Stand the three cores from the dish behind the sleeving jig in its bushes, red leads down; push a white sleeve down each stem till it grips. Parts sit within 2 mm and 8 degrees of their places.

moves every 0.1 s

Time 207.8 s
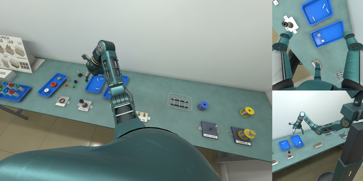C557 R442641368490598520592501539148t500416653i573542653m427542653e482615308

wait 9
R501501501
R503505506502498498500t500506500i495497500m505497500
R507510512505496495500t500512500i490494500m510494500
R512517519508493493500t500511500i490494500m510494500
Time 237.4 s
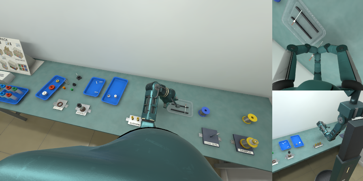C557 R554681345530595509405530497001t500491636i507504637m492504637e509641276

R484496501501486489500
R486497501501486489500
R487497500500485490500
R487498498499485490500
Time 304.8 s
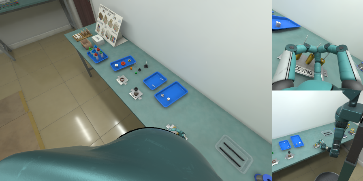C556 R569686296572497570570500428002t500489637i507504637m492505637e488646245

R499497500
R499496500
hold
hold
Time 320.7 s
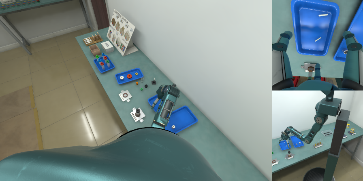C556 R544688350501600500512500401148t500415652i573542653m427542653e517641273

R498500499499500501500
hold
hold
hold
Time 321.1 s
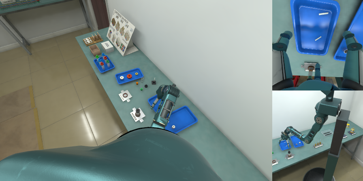C557 R543688349501600500512499401148t500415652i573542653m427542653e517641274

hold
hold
R501500500
R504499503502498498500
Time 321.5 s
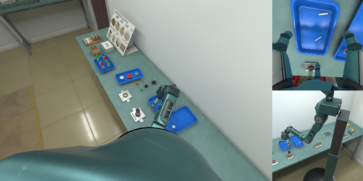C557 R544688350501600500513500401148t500415652i573542653m427542653e517641274

R509499507504495496500
R515498512506492494500
R519497515508490492500
R522497517510489491500
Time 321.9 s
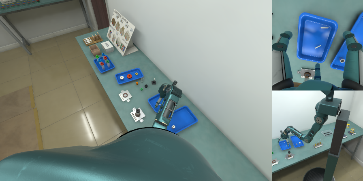C557 R551687355510599511526508404148t500415652i573542653m427542653e519641274

R522498517510489491500
R520500515509490491500
R516504512508491493500
R509510507505495496500
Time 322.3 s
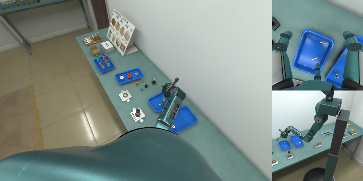C557 R559688362519595525540516410148t500415652i573542653m427542653e521640275

R503515503502498498500
R500514501
R500509500
R501504503
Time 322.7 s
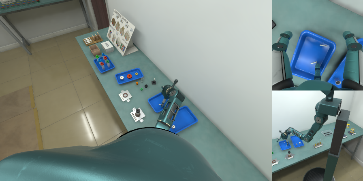C557 R559693362520595526541516410148t500415652i573542653m427542653e521640275

R502502505
R502500507
R502500508
R502499508
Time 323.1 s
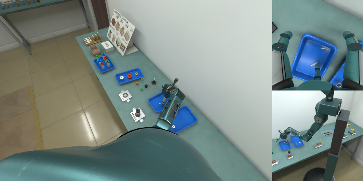C557 R560693366520595526541516410148t500415652i573542653m427542653e523638278

R501499508
R500500507
R500500507
R500499506
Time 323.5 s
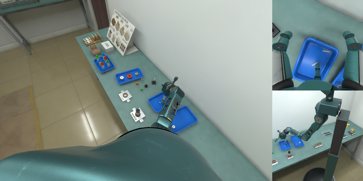C557 R561693368520595526541516410148t500415652i573542653m427542653e524637281

R499497505
R499492503
R500487501
R500485500
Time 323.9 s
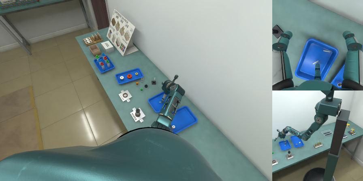C557 R560689370520595526541516410148t500415652i573542653m427542653e524636281

R500486499
R500492499
hold
hold
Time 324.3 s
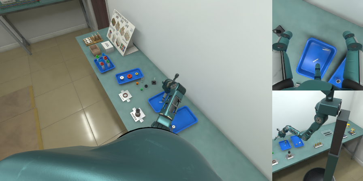C557 R560686370520595526541516410148t500415652i573542653m427542653e524636281

hold
R496501496497499502500t500502500i499499500m501499500
R491502490494497504500t500508500i494496500m506497500
R485504483491495506500t500513500i490494500m510494500
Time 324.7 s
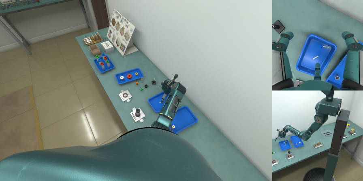C557 R558686367515597521543512411143t500421653i569540653m431540653e524636281

R480506478489494507500t500511500i491495500m510495500
R478507476487494508500t500508500i491495499m509495499
R480506477487494508500t500505500i491495499m509495499
R485505483490496507500t500504500i491495500m509495500
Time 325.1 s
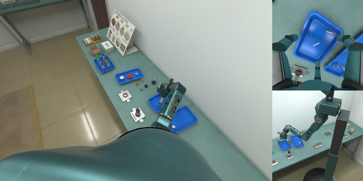C556 R549689356503600504550502414116t500432653i557533652m443533652e524637281

R489503489494497505500t500505500i490494500m511494500
R494501494t500507500i490494500m511494500
Rt500508500i490494500m510494500
R500500500499500500500t500508500i490494500m510494500
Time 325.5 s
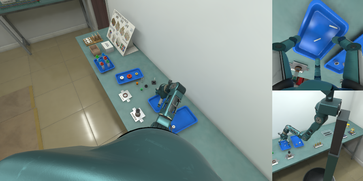C557 R546690354500600500552500414096t500439653i547527653m454527652e523637281

Rt500508500i490494497m511494496
Rt500508500i490494493m510494492
Rt500509500i490494489m510494488
Rt500510499i489494487m510494488
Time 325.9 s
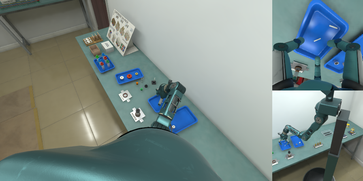C557 R546690354500600499552500415065t500450653i532518644m469518643e524636281

Rt500512493i490494490m510494491
Rt500512489i491495495m509495496
Rt500512486i492495498m508495499
Rt500512490i490494500m510494500
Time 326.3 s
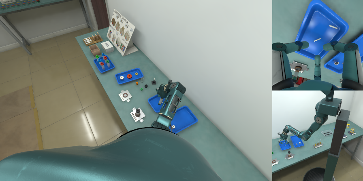C557 R546690354500600500552500414038t500466640i521512637m479512637e524636281

Rt500509495i490494500m509495500
Rt500507498i495497499m505497499
Rt500505499i496498499m503498499
Rt500505500
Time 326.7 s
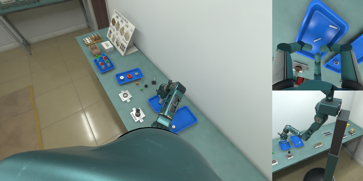C557 R546690354500600500552500414021t500476636i514508636m486508636e524636281

Rt500507500
hold
Rt500506500
Rt500501500
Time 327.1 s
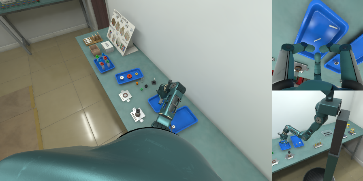C557 R546690354500600500552500414015t500482636i513507636m487508636e524636281

Rt500502498i496498498m504497498
Rt500502500i500500501m500500501
Rt500503499i498499499m502499499
Rt500505497i495497496m505497496
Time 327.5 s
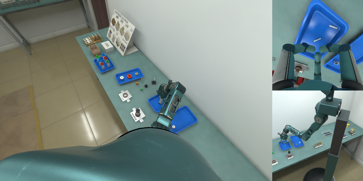C557 R546690354500600500552500414010t500485636i511506636m489507636e524636281

Rt500501501i501501501m499501501
hold
Rm496502503
R500500500500503500500i502501501
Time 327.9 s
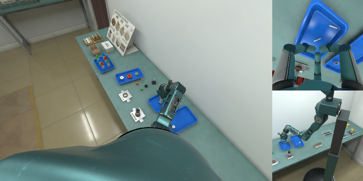C557 R546690354500600500552500414011t500486637i512507636m488507636e524636281

R501500501500507500500
R501500501500512500500
R501500501500516500500
R501502500500518500500
